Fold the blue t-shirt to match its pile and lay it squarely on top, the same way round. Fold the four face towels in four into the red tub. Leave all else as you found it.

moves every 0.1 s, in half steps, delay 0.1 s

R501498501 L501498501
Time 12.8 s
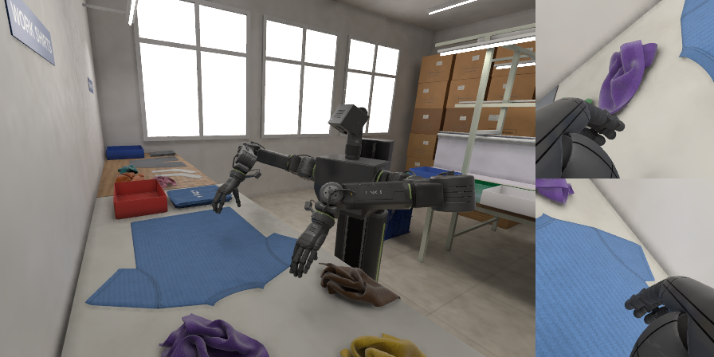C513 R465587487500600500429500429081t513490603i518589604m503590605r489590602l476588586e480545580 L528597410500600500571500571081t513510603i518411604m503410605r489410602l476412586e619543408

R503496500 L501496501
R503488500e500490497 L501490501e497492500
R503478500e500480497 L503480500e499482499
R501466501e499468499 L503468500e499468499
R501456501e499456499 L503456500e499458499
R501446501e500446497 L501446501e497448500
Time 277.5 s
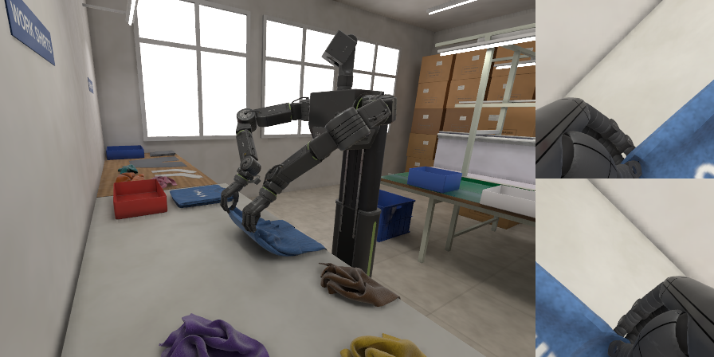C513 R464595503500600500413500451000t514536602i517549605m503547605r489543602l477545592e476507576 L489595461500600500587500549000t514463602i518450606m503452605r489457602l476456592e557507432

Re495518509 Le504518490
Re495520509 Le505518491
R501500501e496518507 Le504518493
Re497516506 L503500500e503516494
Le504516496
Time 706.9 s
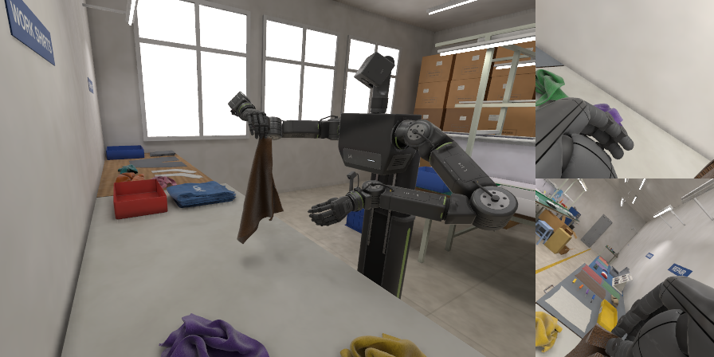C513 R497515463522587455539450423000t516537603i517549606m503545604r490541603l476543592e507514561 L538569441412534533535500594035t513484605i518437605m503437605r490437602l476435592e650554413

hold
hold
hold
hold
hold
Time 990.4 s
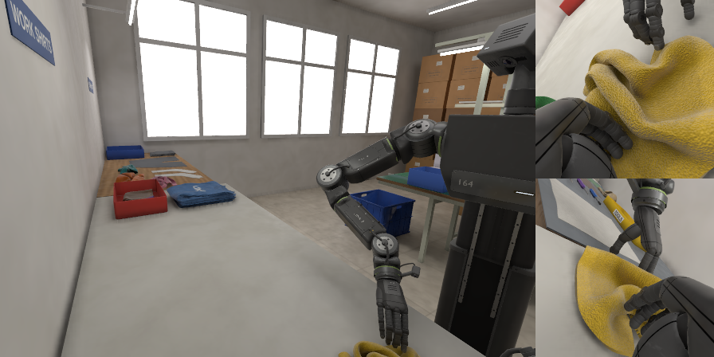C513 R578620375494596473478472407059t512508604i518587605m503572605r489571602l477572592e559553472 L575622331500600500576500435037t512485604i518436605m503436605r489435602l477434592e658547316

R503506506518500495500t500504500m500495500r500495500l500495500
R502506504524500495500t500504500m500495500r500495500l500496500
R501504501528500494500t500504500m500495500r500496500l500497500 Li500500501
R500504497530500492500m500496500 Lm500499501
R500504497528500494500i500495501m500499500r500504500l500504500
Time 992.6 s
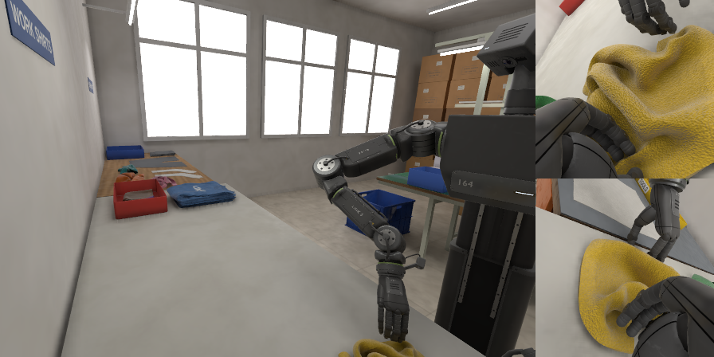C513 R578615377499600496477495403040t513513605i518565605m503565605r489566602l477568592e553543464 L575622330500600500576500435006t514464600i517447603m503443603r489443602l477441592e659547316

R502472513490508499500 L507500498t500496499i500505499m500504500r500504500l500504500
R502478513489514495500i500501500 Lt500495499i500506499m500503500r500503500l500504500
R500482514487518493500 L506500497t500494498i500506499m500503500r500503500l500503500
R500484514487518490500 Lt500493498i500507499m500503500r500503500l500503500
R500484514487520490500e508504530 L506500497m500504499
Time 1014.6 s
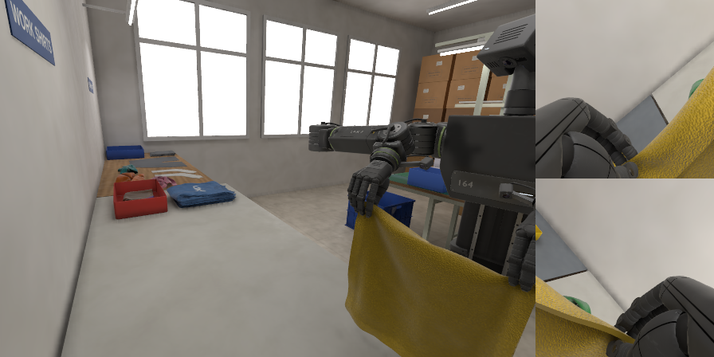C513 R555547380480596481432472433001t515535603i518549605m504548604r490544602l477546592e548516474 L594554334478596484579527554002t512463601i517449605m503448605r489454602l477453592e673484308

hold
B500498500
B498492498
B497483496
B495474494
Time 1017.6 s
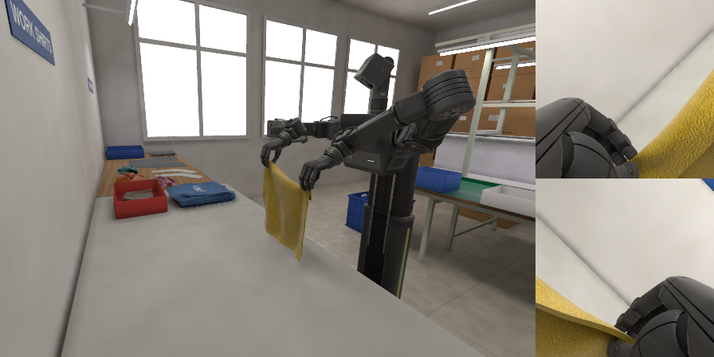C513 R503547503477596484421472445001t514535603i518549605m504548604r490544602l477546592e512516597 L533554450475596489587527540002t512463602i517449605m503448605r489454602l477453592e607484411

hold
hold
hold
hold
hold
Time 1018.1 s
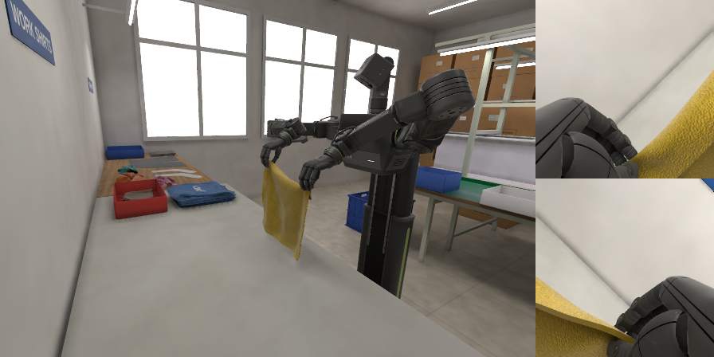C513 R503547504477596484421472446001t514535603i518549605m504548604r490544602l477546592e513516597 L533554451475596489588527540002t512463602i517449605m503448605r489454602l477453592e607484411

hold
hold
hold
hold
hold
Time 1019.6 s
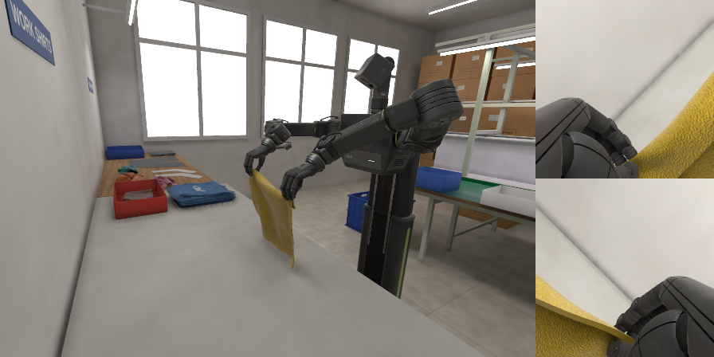C513 R480558491484598489419481444001t514535603i518549605m504548604r490544602l477546592e509518585 L511564438482598491589520540002t512463602i517449605m503448605r489454602l477453592e597493413

R353668417511500483500 L354666413510500481500m500506498e389634558
R384672436511502483500m500496499 L387670433510500481500
R423652456510502487500 L424650452508500486500
R451620473508502491500 L451618470504500490500i500511496m500507497
R477576486504500496500t501517493i499488496m500496498l500499500 L476576485r500501500
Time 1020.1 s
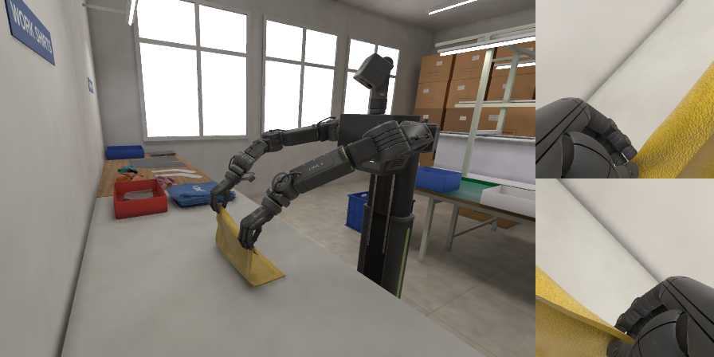C513 R456592477497600498418496444001t514535603i518549605m504548605r490544602l477546592e509530560 L487598424497600498591504541002t512463602i517450605m503448605r489454602l477453592e578518425

R491542495 L491542495501498499500
Rt501517492r500499500
Rt501518492m500495498
Rl500499500 L503500500499500501500
hold
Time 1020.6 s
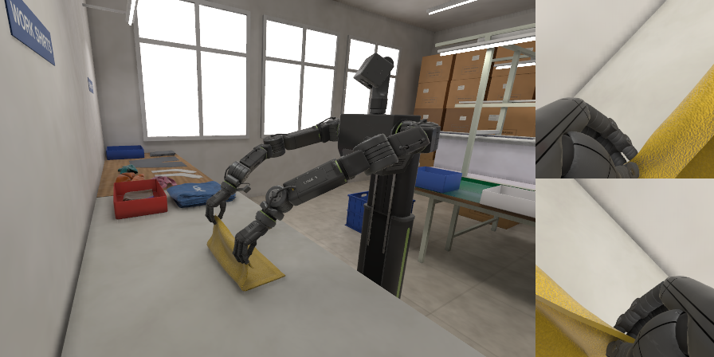C513 R455596477497600498418497443001t514535604i518549606m504547605r490543602l477545592e510533556 L486601423497600499591503542002t512463602i517450605m503449605r490455602l477453592e576523429

hold
Ri499487495r500499500
hold
hold
R504498501 L506498503
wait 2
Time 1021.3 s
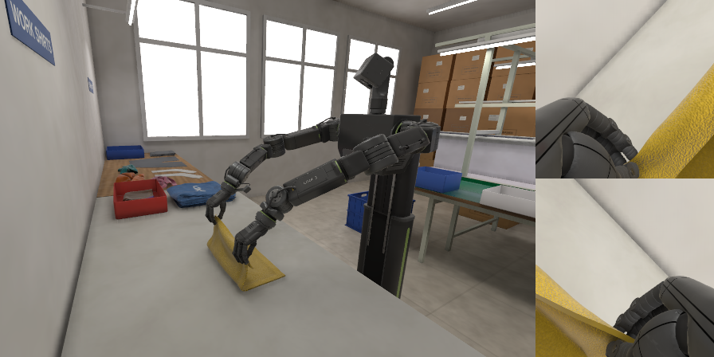C513 R455596477497600498418497443001t515535604i519549606m504547605r490542602l477544592e510533556 L486601423497600498591504541002t512463602i517450605m503449605r490455602l477453592e576523428

hold
hold
R521510512493500510500 L517502508503500497500
R540520522488498519500 L530506515504498493500
R556530531482498524500 L541510520504498490500e517502483
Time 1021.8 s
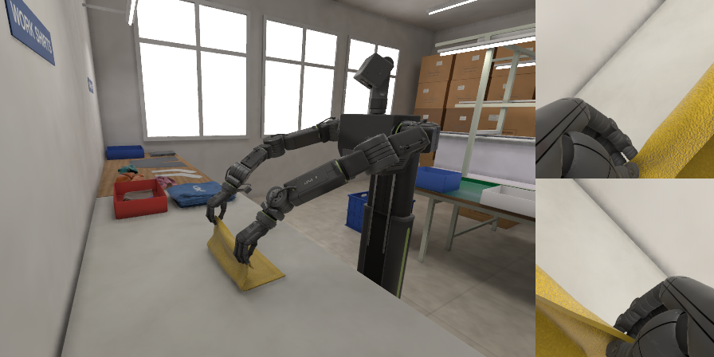C513 R457597478493600495418492444001t515535604i519549606m504547605r490542602l477544592e510535560 L488602424498600499591502542002t512463602i517450605m503449605r490455602l477453592e577522427

R559532531479496527500 L546512524504496490500
R557534530478496529500 L546514524504496490500
R551534527478496529500 L543516522505496491500
R546532524478496529500 L541516520504498490500
R542532523479496527500 L540516522505498489500
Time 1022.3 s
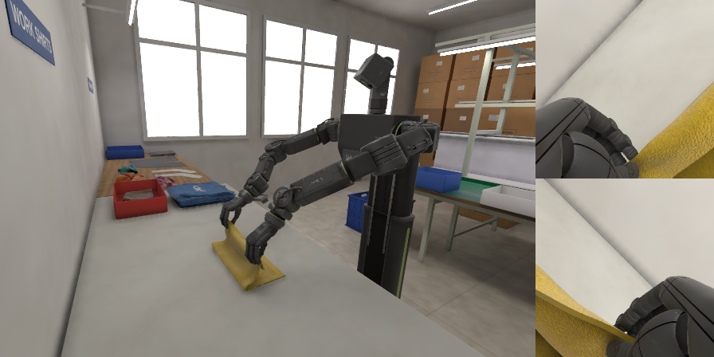C513 R468605484472594479424465445000t515535604i519549606m504547605r490542602l477544592e514545575 L497605429505600502590494544002t512463602i517450605m503449605r490455602l477453592e580522424

R540532522482498524500e532552533 L542518523505498489500
R536530520485500522500 L542518523507498487500
R532530519486500520500 L542520523508500486500
R529530516488500519500 L539522523508500486500
R526530514488500519500 L533524521508500486500
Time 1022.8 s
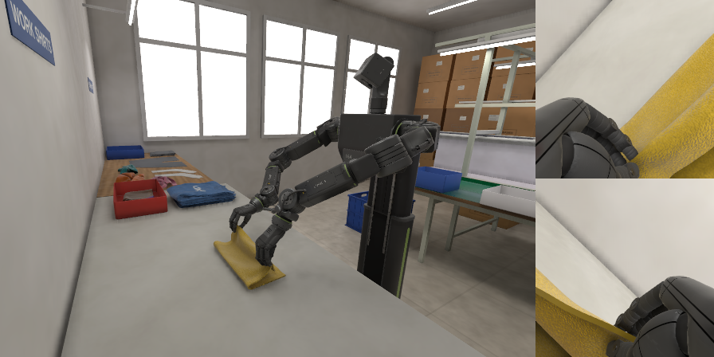C513 R473610487460587471430450448000t515536604i519549606m504547605r490542602l477544592e520555581 L505609433513599507589485544002t512463602i517450605m503449605r490455602l477453592e582523422

R523528514488500516500 L526524516508500486500
R521528512489500514500 L517524511505500489500
R517528511492500511500 L511526505503500491500e489514514
R514528508495500509500 L507526504
R511524505496500507500 L504526501
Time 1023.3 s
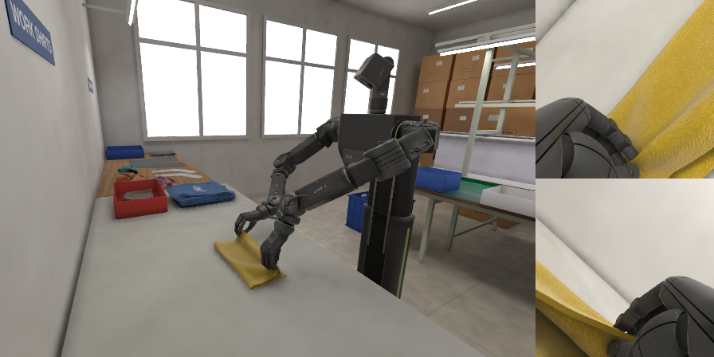C513 R477617489452580464436440452000t515536603i519550606m504547605r490542602l477544592e526562583 L508615436521597510587477544002t512464602i517450605m503449605r490455602l477453592e581525424

R509520503496500504500 L503524500499500504500
R504516501497500503500 L500522497496500510500
R500510500 L496520496493500513500
R499508499 L493518493492500514500
L494512494495500511500
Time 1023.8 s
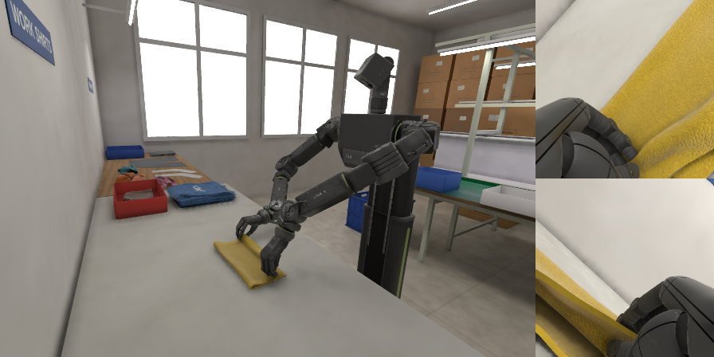C513 R477620489451579463436438453000t515536603i519550606m504547605r490542602l477544592e528564582 L507620435515599507588484544002t512463602i517450605m503449605r490455602l477453592e581529424

hold
L500500500
L501500501
hold
hold
hold
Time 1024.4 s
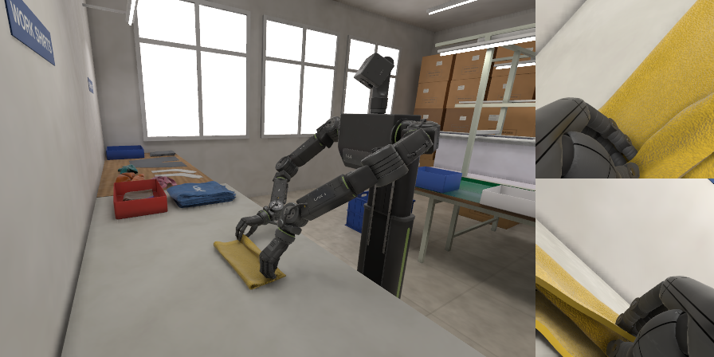C513 R477620489451579463436439453000t515536603i519550606m504547605r490542602l477544592e528564582 L506620435513599506589486544002t512463602i517450605m503449605r490455602l477453592e581530425

R500498500
R499500499
hold
L500500500
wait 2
L503498500
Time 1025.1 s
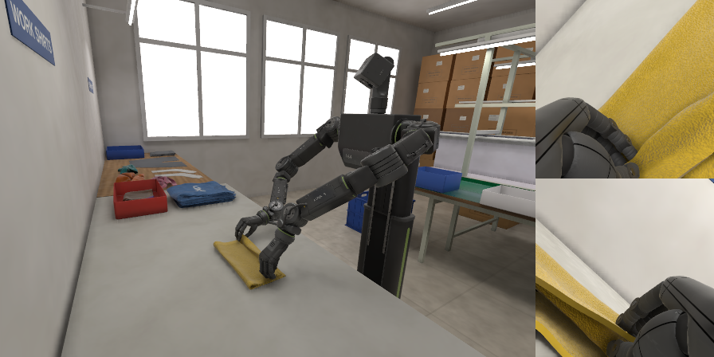C513 R477620489451579463436439453000t515536603i519550606m504548605r490542602l477544592e528564581 L506620435513599506589486544002t512463602i517450605m503449605r490455602l477453592e581530425

hold
Rt500515493i498488495m500496498r500501500l500501500 L506500500497500503500t502489495i500510497m501505498r500499500
R499496499t499506497i498493497m500499499r500505500l499504500 L507502501493500510500t502497499i500505499m501503499r500496500l500497500
R497492497t498494500i499500499m500503500r500510500l500506500 L510504504492500517500t501509502i500497500m501497500r500492500l499491500
R496492496t498488501i500505499m500507500r500508500l500509500 L510504504491500521500t500513502i500494500m500496500r500490500l500491500
R498492496i500504499m500505500r500507500l499508500 L511502505492500520500t500513502m500496500l500493500
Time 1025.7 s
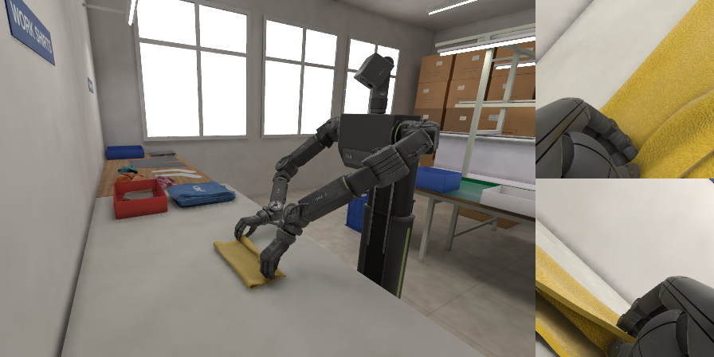C513 R476620489451579463436439453004t514534603i517550605m504549605r490548602l477548592e528564581 L507621435507600503589493545006t513467603i518449605m504448605r489450602l476448592e583531423

R501492499t499488501i500508500m500507500r500508500l500508500 L509502505t500512501i500491500m500492500r500492500l501493500
R504492501t500495500i500504500m500504500r500506500l500506500 L509502505m500494500r500496500l501496500
R504492504t500493500i500507500m500506500r500508500l501508500 L507502504t500510500i499490500m500490500r500494500l500493500
R509492508t500496500i500504500r500505500l500506500 L507500504l500496500
R517492514t500494500i500506500m500506500r500506500l500507500 Lt500509500i499493500m500492500r500496500l500496500
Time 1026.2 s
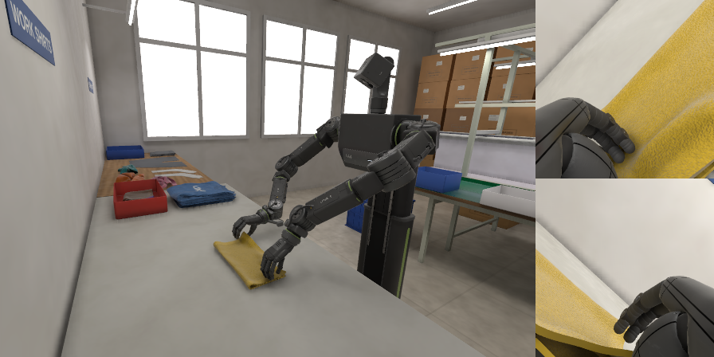C513 R476618489451579463436439453028t512519604i517559605m504559605r490560602l477561592e527564582 L508621435500600500589500545032t513482604i517438605m503438604r489439602l477437592e585532422

R527494518e499494521 L504494501t500507501m500494501l500498500
R532496522 L504486501i500497500
R532496522 L503476500t500494500i501501501m500500501r500502500l500502500
R529494522 L503466500t501484498i501507500m500504500
R524480518 L503456500t502476495i500511499m500507499
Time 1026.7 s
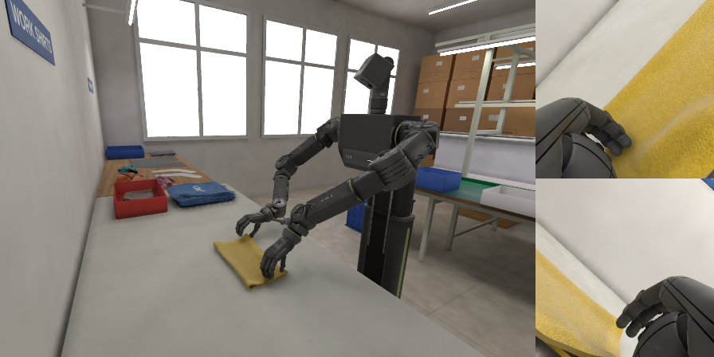C513 R481617492451579463436438453035t512516604i518563605m504563605r490563602l477565592e528563587 L508619436500600500589500545039t513485605i517434605m503434605r489438602l477437592e586530420

R520456514 L503448500t500503500i500501500m500502500r500498500l500497500e503462489
R513438510 L501440501r500497500l500497500
R509432505 L501438501
R504444501 L501448501
R503466500 L503466500t500502500
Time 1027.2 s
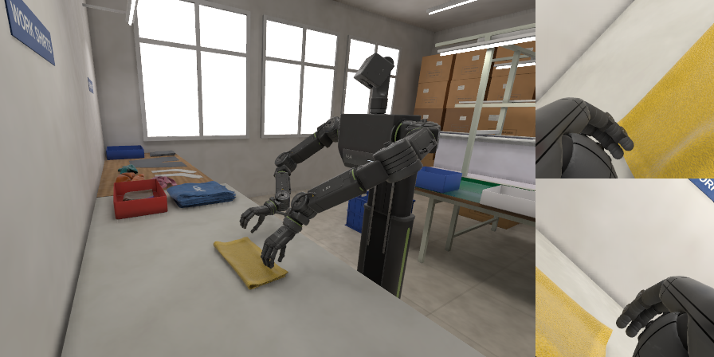C513 R484607495451579463436439453035t512516604i518563605m504563605r490563602l477565592e526559592 L508607436500600500589500545035t513484604i517437605m503437605r489436602l477435592e587522418

hold
hold
hold
R501498501
B501500500
B507497500
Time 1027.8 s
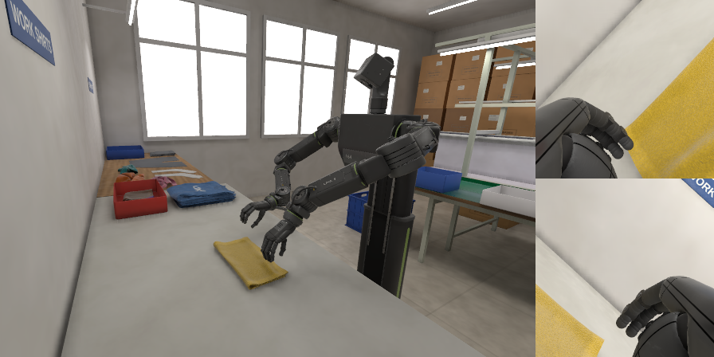C513 R484605495451579463436438453035t512516604i518563605m504563605r490563602l477565592e526558593 L508605436500600500589500545035t513484604i517437605m503437605r489436602l477435592e587521417

L501500501 B518492500
B531487500
B541483499
B546481499
B546481500
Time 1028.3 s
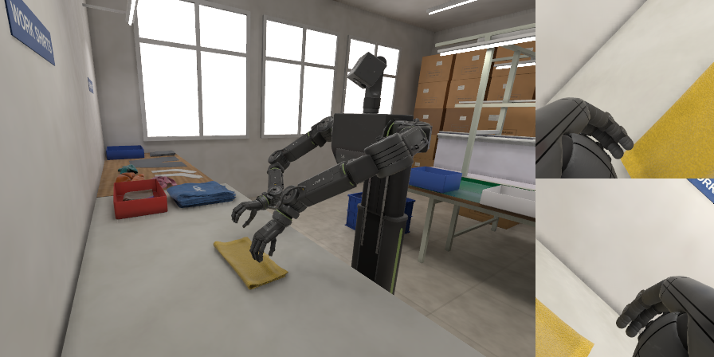C513 R470605493451579463436438453035t512516604i518563605m504563605r490563602l477565592e509558590 L494606434500600500590500545035t513484604i517437605m503437605r489436602l477435592e570522415

B541483500
B532486500
B520491499
hold
hold
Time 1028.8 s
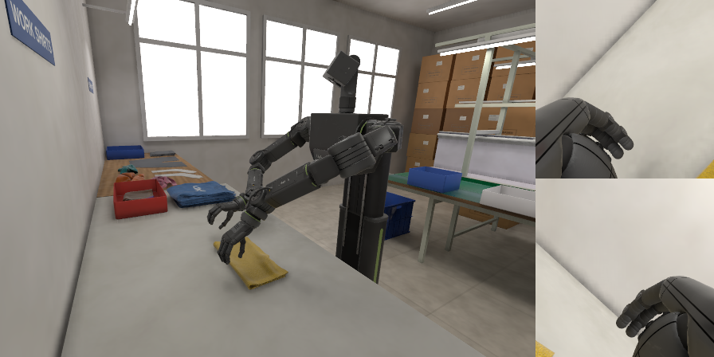C513 R451606491451579463436439454035t512516604i518563605m504563605r490563602l477565592e493558589 L474606432500600500590500544035t513484604i517437605m503437605r489436602l477435592e554521413

hold
hold
hold
hold
hold
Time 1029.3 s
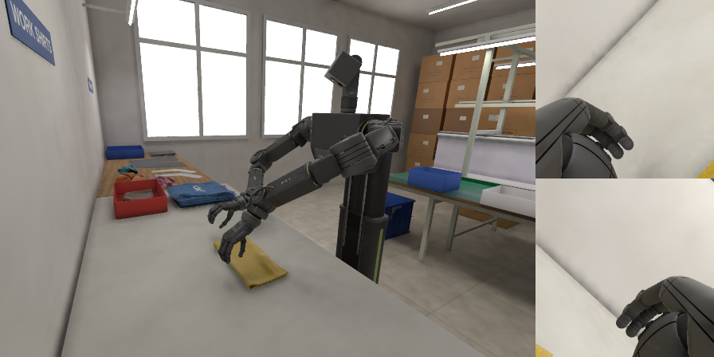C513 R451605491451579463436439454035t512516604i518563605m504563605r490563602l477565592e494558589 L475606432500600500590500544035t513484604i517437605m503437605r489436602l477435592e555521413

hold
hold
hold
hold
hold
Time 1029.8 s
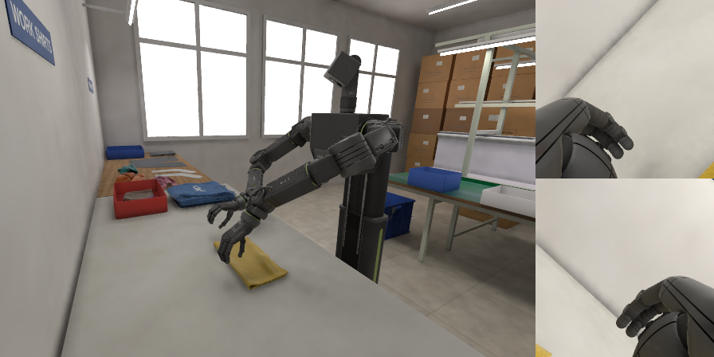C513 R452605491451579463436439454035t512516604i518563605m504563605r490563602l477565592e494558589 L476605432500600500590500544035t513484604i517437605m503437605r489436602l477435592e554521413

hold
R510494493506488497500t500499500i500501500m500501500r500501500l500501500 L525490485497502506500
R517490486511476494500t500498500i500502500m500502500r500502500l500502500 L549482469496504510500t500501500r500499500l500499500
R524486478517466491500 L568476455495506514500
R528486477518462490500t501497500i500502500m500502500r500503500l500502500 L574474452495508517500i500499500m500499500
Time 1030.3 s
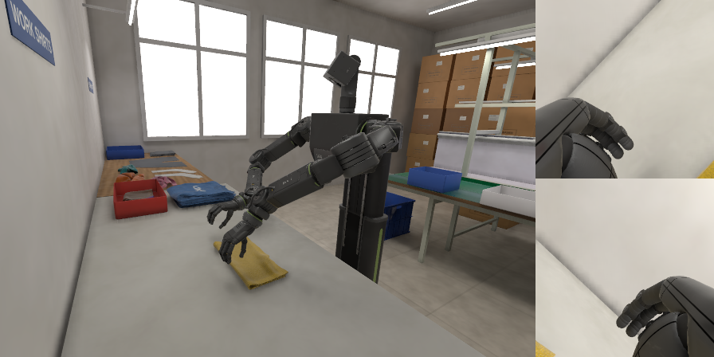C513 R453605490455581463439442447037t512515604i518564605m504564605r490565602l477567592e492555590 L479604429497600498590504543036t513485604i518437605m503437605r489436602l477435592e561521408

R528488474520462488500 L573474453495508517500e588488451
R526490475518462487500t500498500i500502500m500502500r500503500l500502500 L568474458493508516500t500501500l500499500
R528492474518462487500 L564474462493508516500
R528494474517462488500t500498500i500503500m500502500r500502500l500502500 L560474463493508516500i500499500m500499500r500499500
R528494474518462490500m500502500l500502500 L556474468493508516500
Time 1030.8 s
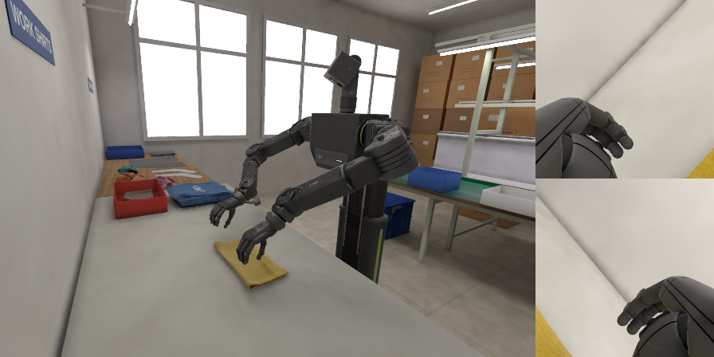C513 R459603484473590465453456423043t512512604i518567605m504567605r489568602l477569592e486547588 L494598419484598494591517537038t513486604i518436605m503436605r489435602l477433592e580519400

R529494473518462490500t500497500m500502500r500502500l500502500 L550472471493508516500t500501500l500499500
R528494471520462488500m500502500 L545472476493508516500
R528496471518462487500t500497500i500502500m500502500r500502500l500502500 L538472481493508516500i500499500r500499500
R528496471518462487500 L531472488495508517500
R528496474518462490500 L525472494495508514500
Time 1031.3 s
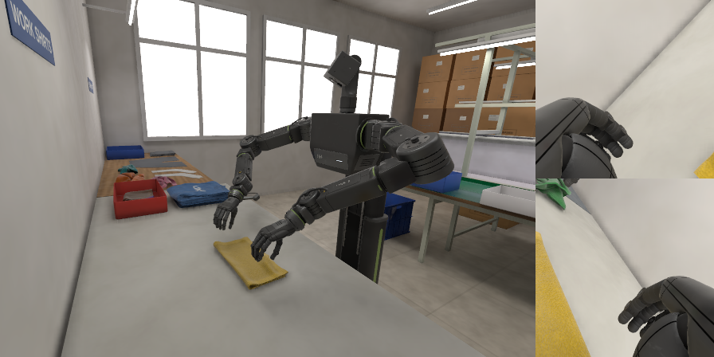C513 R465603479488595471471468410049t512509604i518569605m504570605r489570602l477572592e478534578 L502593414473596491591528531039t512486604i518435605m503435605r489434602l477433592e595520396

R529496473517460494500 L518470498497510509500
R532498470516460498500 L513468501499512501500
R535502467516460501500 L509464503500514497500
R540506464517458502500 L509462505501514496500e514466497
R543510461517458502500 L509460505501512496500
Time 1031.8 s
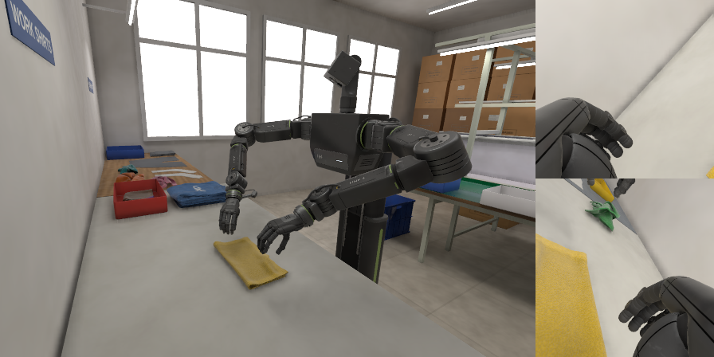C513 R472604472498598481500481402050t512508604i518570605m504570605r489571602l477573592e474518560 L505586414469595492592532523040t512487604i518434605m503435605r489434602l477433592e601517396

R543512461516458504500 L507458504501512496500
R542514462514458503500 L506460503501512493500e514474500
R540516464514458503500e530476393 L504460504501514493500e514478500
R537518467514458503500e532490403 L504466504501514493500e510480501
R533522471516458504500e531506419 L503468503500514494500e507482501
